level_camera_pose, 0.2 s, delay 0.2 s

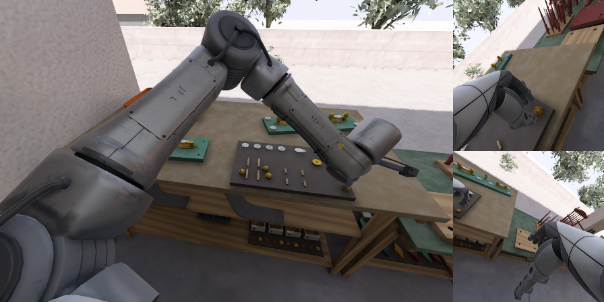R 611 229 83, 0 100 0, 49 0 87, 104, tips 9 -10 133, 25 112 135, 7 113 135, -11 113 131. L 382 424 382, -1 100 0, -64 -1 -77, 28, tips 15 -29 134, 25 -72 135, 7 -73 135, -11 -44 72. Base. Head 29 39. Camera 483, 0 63 78, 100 0 0
R653557271500600500549500587104t500500500i500500500m500500500r500500500 L596606345499600500436499423028t500500500i500500500m500500500r500500500 B500500500 E500500

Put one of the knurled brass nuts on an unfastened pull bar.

L596613345500600501436500423028r500500499 E499500
